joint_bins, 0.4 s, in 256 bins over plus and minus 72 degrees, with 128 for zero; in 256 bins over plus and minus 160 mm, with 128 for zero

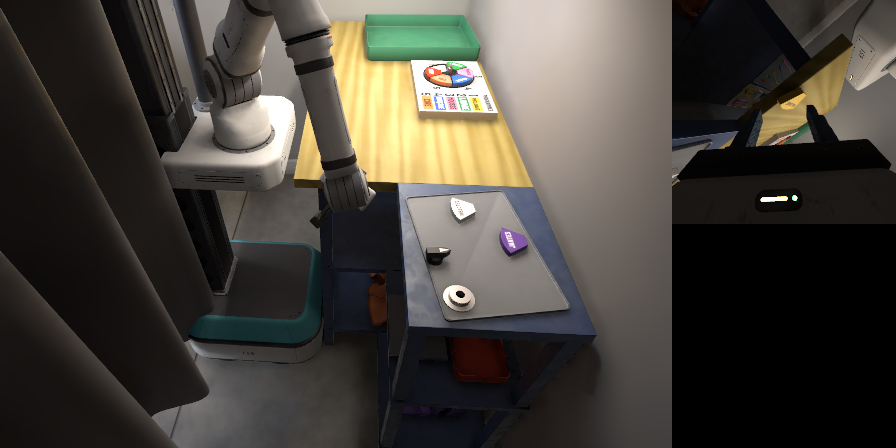R joints 52 37 117 30 74 50, 345 -189 906, -1 79 -61, -83 34 45, 60. Torso joints 491. Base. Camera 365 -912 1517, -5 70 -72, 100 6 0

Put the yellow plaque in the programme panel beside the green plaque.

110 103 151 118 88 115 139 128 128 128 128
